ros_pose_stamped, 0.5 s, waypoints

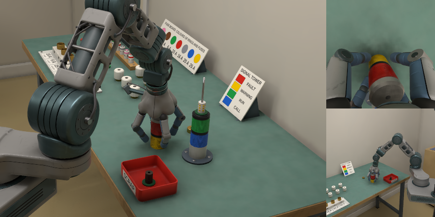R 555 -157 39, 18 1 -98, 72 -68 13, 63, tips 0 -41 157, 41 0 157, 0 41 157, -42 0 158. Base. Camera -675 -787 852, 79 40 -47, 47 -88 5
pose: {position: {x: 0.5550, y: -0.1565, z: 0.0389}, orientation: {x: 0.913, y: 0.398, z: 0.084, w: 0.032}}
gripper: {position: 0.0634}
thumb: {thumb_x: 0.0000, thumb_y: -0.0413, thumb_z: 0.1571}
index: {index_x: 0.0411, index_y: 0.0000, index_z: 0.1573}
middle: {middle_x: 0.0000, middle_y: 0.0411, middle_z: 0.1573}
ring: {ring_x: -0.0415, ring_y: 0.0000, ring_z: 0.1578}
base: {forward: 0.0000, left: 0.0000, turn_left: 0.000}

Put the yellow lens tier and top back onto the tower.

pose: {position: {x: 0.5547, y: -0.1568, z: 0.0389}, orientation: {x: 0.914, y: 0.396, z: 0.082, w: 0.030}}
gripper: {position: 0.0540}
thumb: {thumb_x: 0.0000, thumb_y: -0.0373, thumb_z: 0.1571}
index: {index_x: 0.0361, index_y: 0.0000, index_z: 0.1574}
middle: {middle_x: 0.0000, middle_y: 0.0361, middle_z: 0.1573}
ring: {ring_x: -0.0355, ring_y: 0.0000, ring_z: 0.1568}
